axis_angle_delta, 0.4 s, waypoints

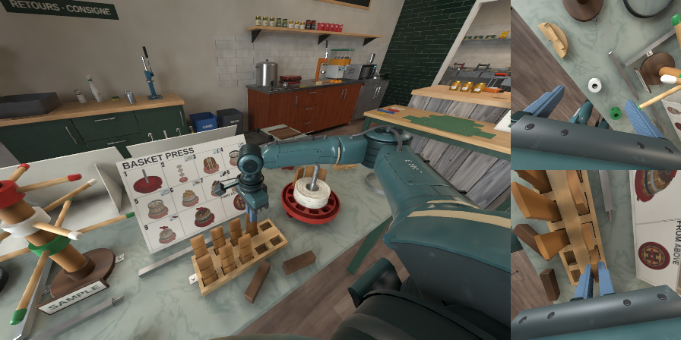R 422 -218 106, 0 0 -100, 100 1 0, 11. L 339 399 254, 0 0 -100, 68 -74 0, 110. Base. Camera 105 -45 528, 71 -42 -56, -51 -86 0

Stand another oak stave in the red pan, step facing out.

right position: 0.1 -0.1 2.0; rotation: 0.09 0.53 -0.84 0.1; gripper: 0.0
left position: 0.0 0.0 0.0
